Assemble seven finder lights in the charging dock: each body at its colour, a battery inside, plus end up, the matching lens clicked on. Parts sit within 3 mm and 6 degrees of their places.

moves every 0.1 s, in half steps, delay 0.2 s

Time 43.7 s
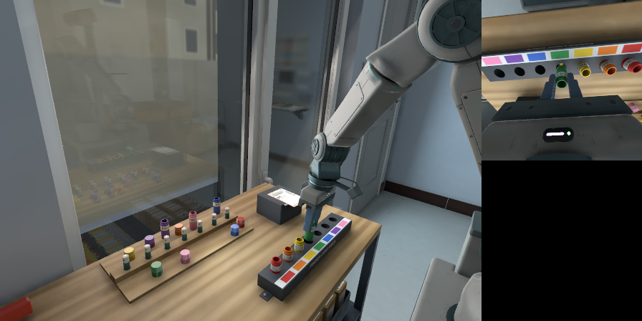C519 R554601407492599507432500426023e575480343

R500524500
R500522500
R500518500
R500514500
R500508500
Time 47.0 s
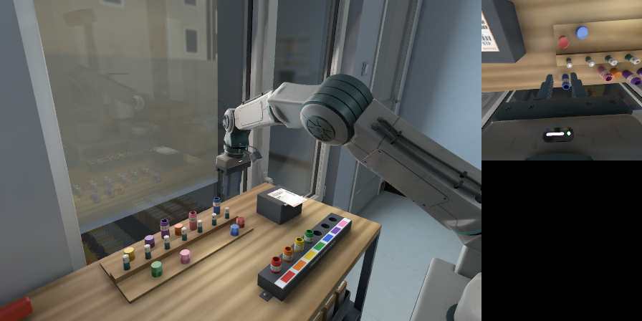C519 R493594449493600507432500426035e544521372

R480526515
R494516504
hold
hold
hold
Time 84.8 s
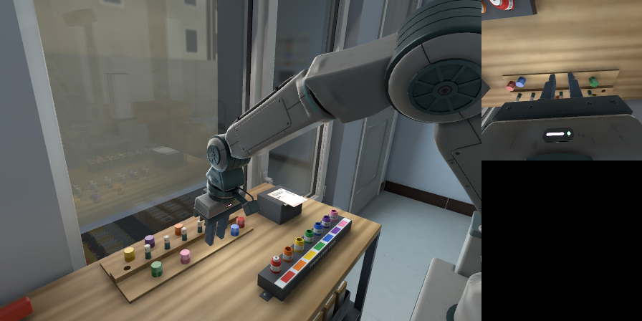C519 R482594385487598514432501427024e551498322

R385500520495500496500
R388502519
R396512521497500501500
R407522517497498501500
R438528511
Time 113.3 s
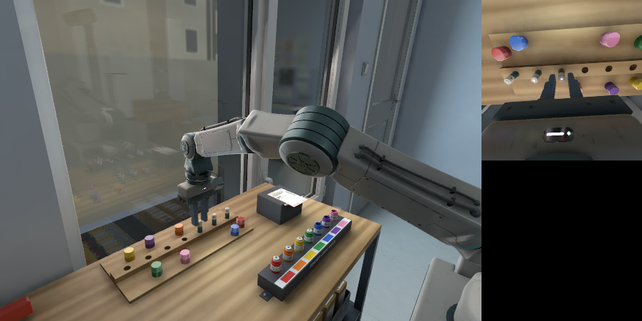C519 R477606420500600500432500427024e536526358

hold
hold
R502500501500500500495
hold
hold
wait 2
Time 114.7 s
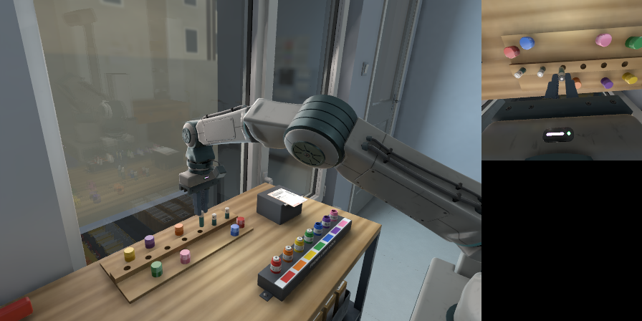C519 R482591420500600501432500427013e539518356

R608460494e547422460
R613472494
R615482493
R618490492
R620496493
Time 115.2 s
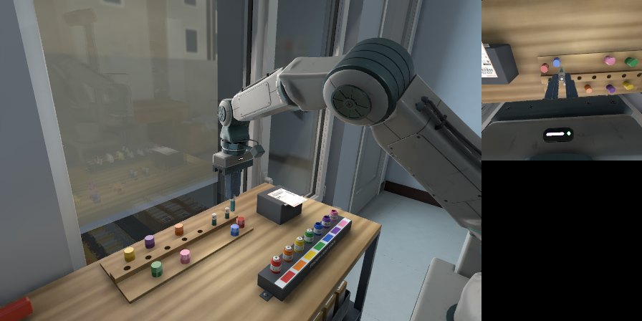C519 R507583419499600501432500427013e552498348

R617498494
R617498494
R617500494
R617500494
R615502493
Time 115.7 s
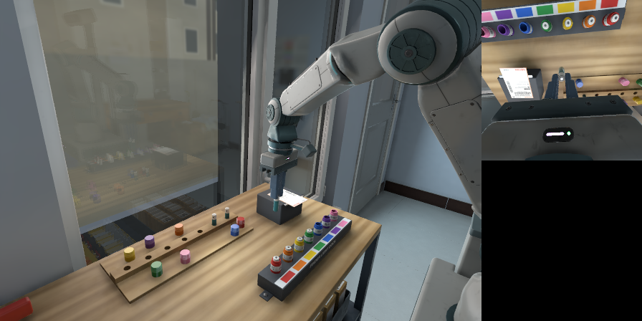C519 R537582418500600500432500427013e569484345

R606512493
R590524495
R556530497
R525530498e489506506
R504520500501500498500e483508503
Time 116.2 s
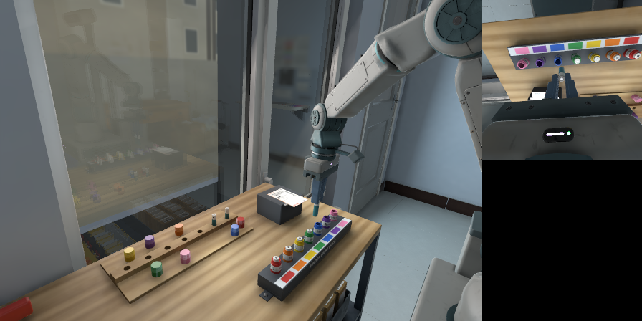C519 R562586417500600500432500427013e580478346

hold
R500500500
hold
hold
hold
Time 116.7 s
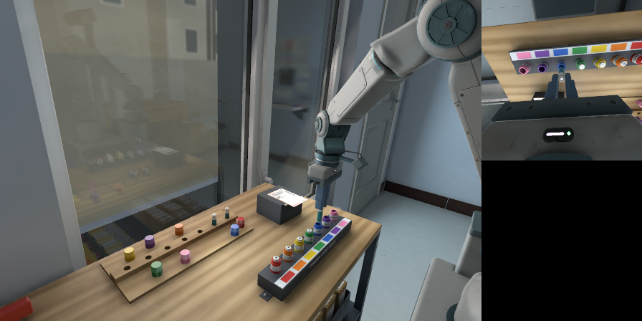C519 R562589417501600501432501427013e578479346

R500504500499500502500
R502510501
R502518501
R500526500
R500534500
R500540500
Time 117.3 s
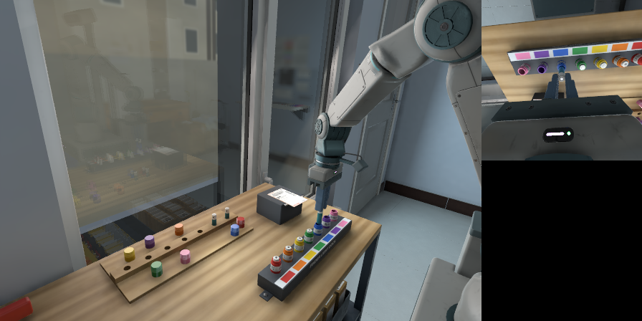C519 R563591417500600500432500426013e577480348

R500538500
R500532500
R500522500
R501512498
R501506498
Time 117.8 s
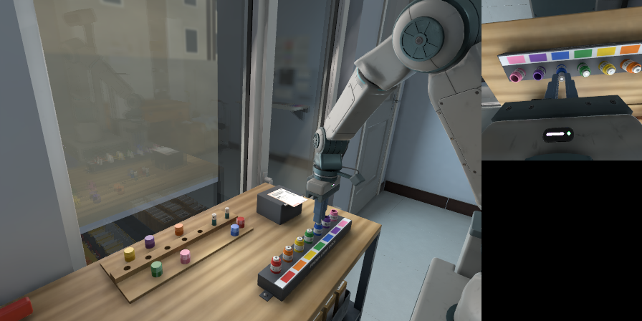C519 R563601417500600500432500427013e572483352

hold
hold
hold
R500498500500500500511
hold
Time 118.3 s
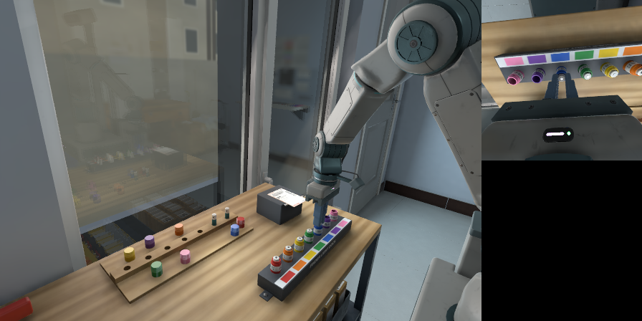C519 R563602417500600500432500427013e572484352

hold
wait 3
R500484500
R493466501
R466462507
R435470512
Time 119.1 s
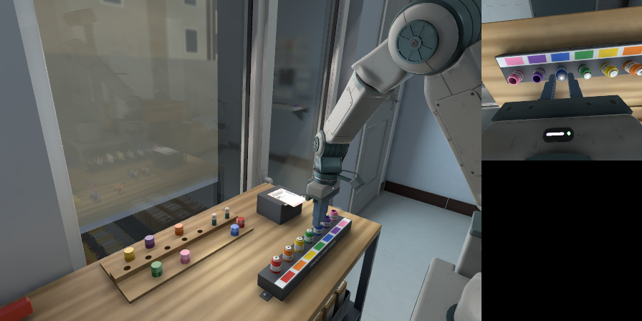C519 R562598417500600500432500427024e574482350

R408484518500500500500
R396494521
R390500520
R388500519
R390500520e441550508
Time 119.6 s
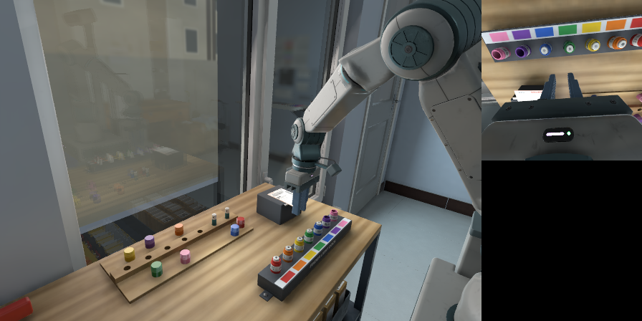C519 R542594420500600500432500427024e564489350

R391500523500500500500
R391502523
R392500521
R390500520
R392502521
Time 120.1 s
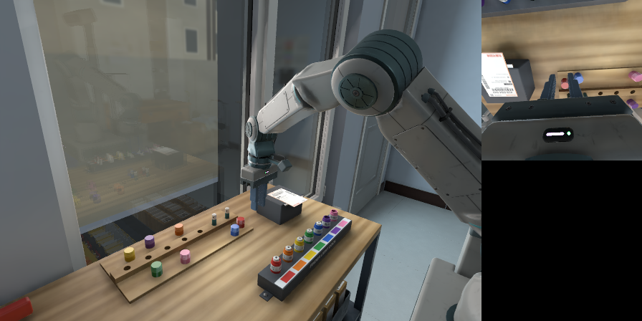C519 R511595426501600500432500427024e549503354

R399514520
R413524518500500500500
R444528512
R475526506
R495516502
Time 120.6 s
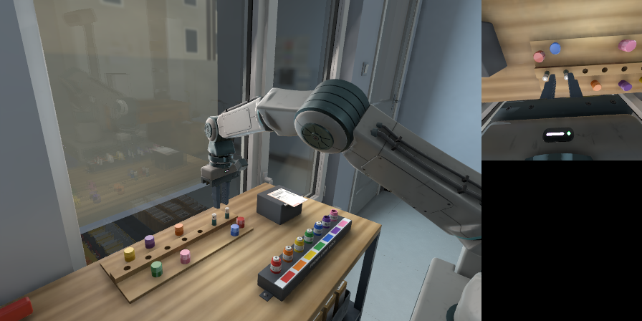C519 R488598430501600500432501427024e540520363

hold
hold
hold
hold
R500500500
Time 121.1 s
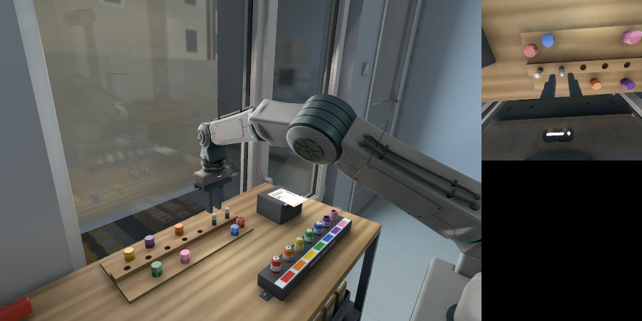C519 R486601430501600500432500427024e540522363

R500502500
R500510500
R500518500
R500522500
R500520500
R501514498
R501508498
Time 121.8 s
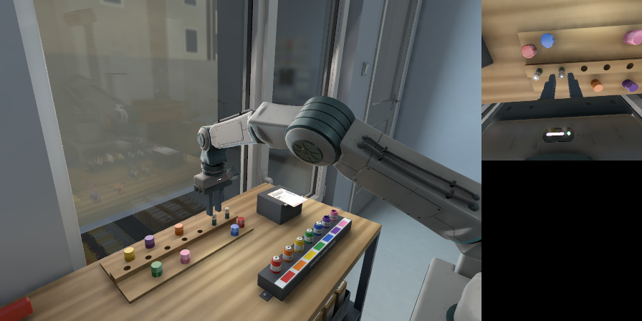C519 R486604430501600500432500427024e539523364

hold
R500500500
R500500500500500500484
hold
hold
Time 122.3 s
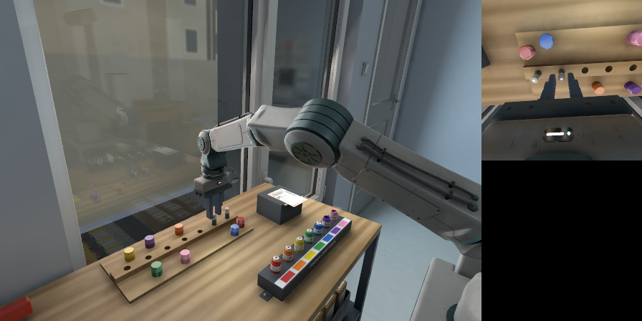C519 R486606430501600500432500427016e539523363

hold
hold
R500500500500500500495
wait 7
R500478500
R504456500
R516428499e513466486
R534416498
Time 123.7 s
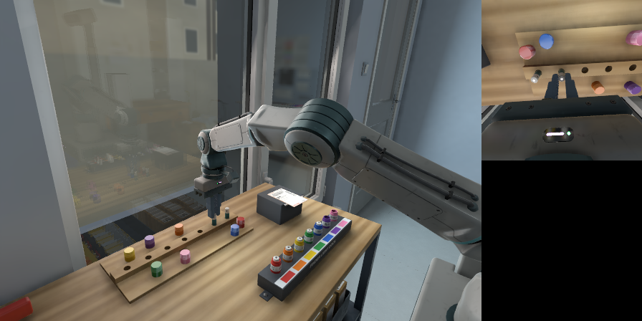C519 R487602430501600500432500427013e540522363

R563424496
R590440495
R606460493
R612472491
R615482493
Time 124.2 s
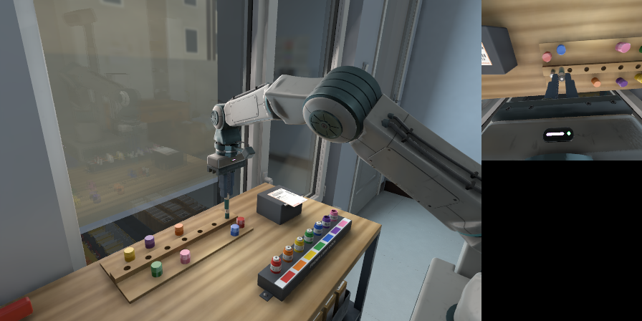C519 R504585429500600500432500427013e549504356

R617488494
R617494494499500497500
R616498491
R616500491e548462487
R617500494501500498500
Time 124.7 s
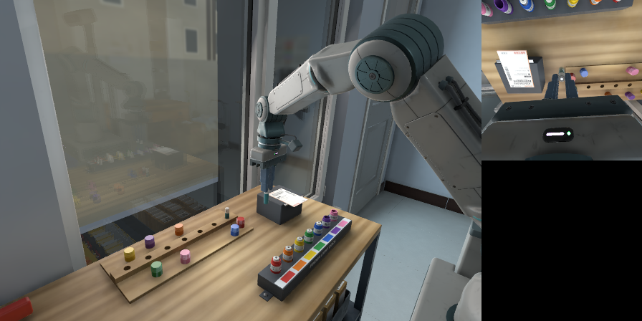C519 R534582428501600500432500426013e563489352

R615500493
R615502493
R606514493
R590524495
R556530497
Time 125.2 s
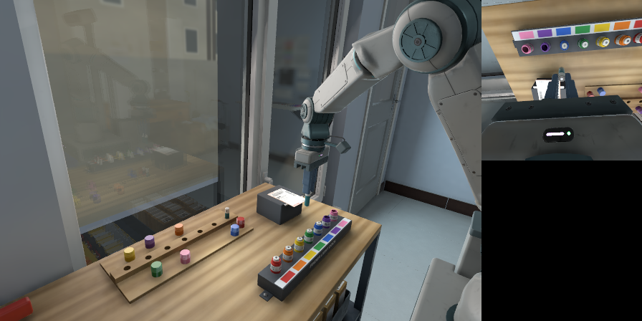C519 R564583427501600500432501426013e577481351

R523528497
R504520500
hold
hold
R500500500
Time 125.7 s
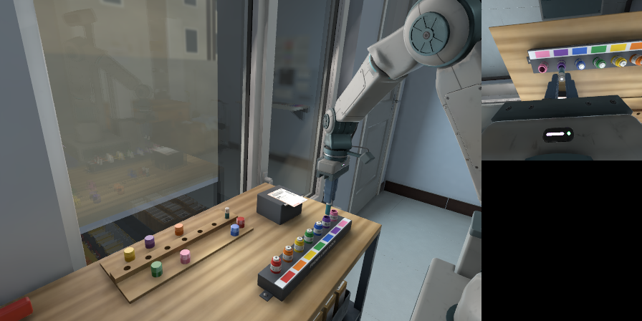C519 R572589426502600500432501426013e578481353

hold
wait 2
R498504499
R500510500499500502500
R500518500
R501526498
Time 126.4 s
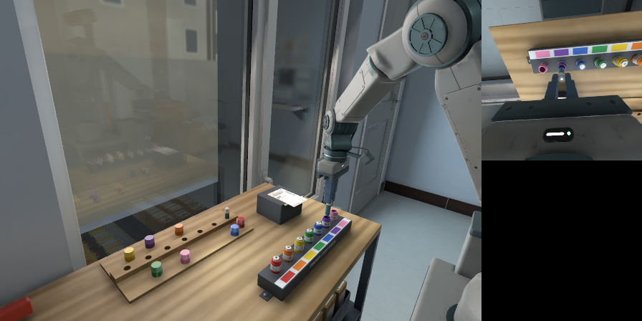C519 R571590426501600500432501426013e578481354

R501534498
R500538500502500501500
R499538502
R500532500
R500522500
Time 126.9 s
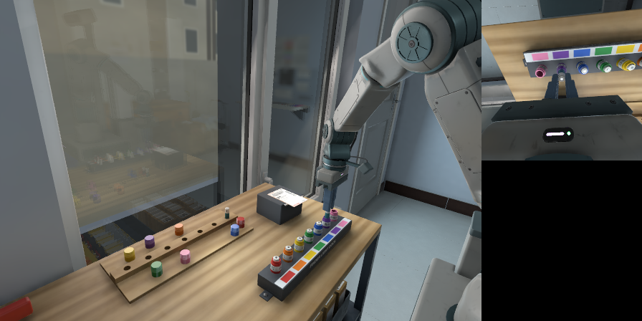C519 R572598426500600500432501426013e574484358

R500512500
R500506500
hold
hold
hold
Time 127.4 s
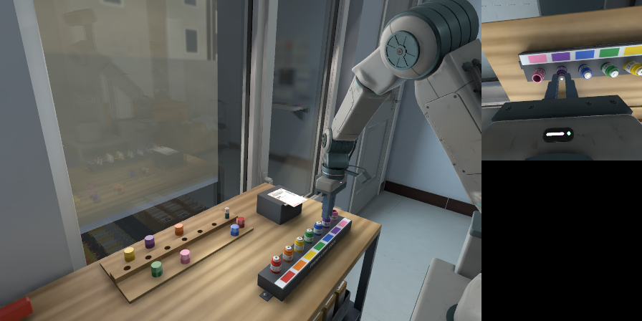C519 R572602426500600500432500426013e573485359

R500498500500500500511
hold
R500500500
hold
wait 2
R500482500
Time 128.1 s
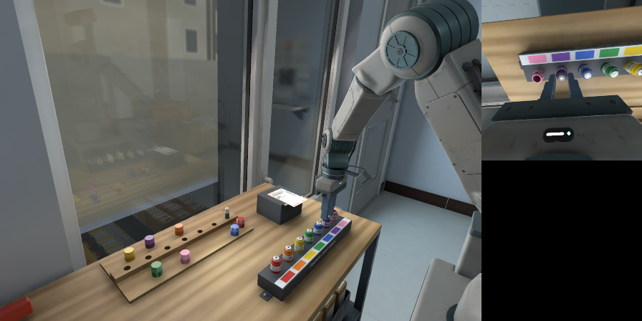C519 R572602426500600500432500426024e573485359

R493466501
R467462505
R438470511
R408482518
R396494521e445534501
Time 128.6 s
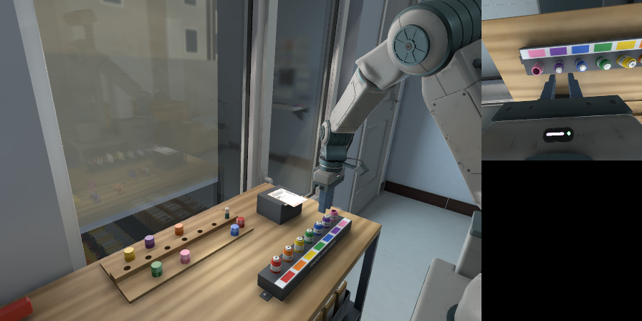C519 R563595428500600501432501427024e573485356

R392500521
R390500520
R392500521
R391500523
R391502523
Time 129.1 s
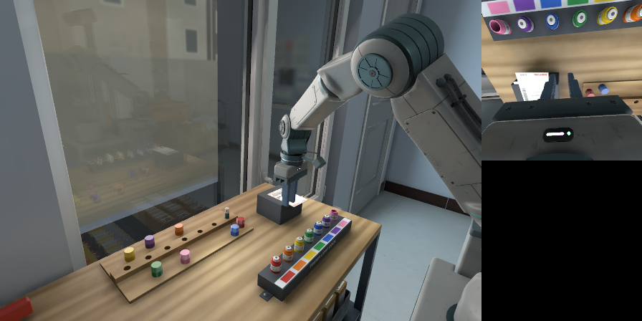C519 R537594432501600500432501426024e559494357

R392500521
R392500521
R393502522
R401514521
R413524518
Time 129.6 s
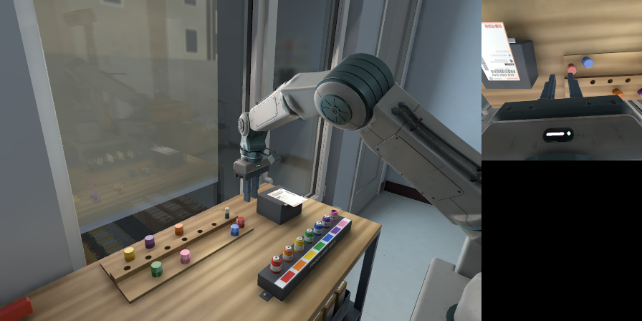C519 R506595438501600500432501426024e548509363

R445528510
R476526504
R497516503
R499506502
hold
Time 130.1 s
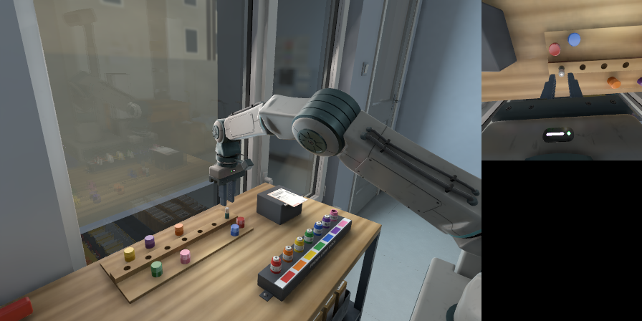C519 R496601440501600500432501427024e543520369

hold
R500500500
hold
R500506500
R500514500
R500520500
R500522500e492514499
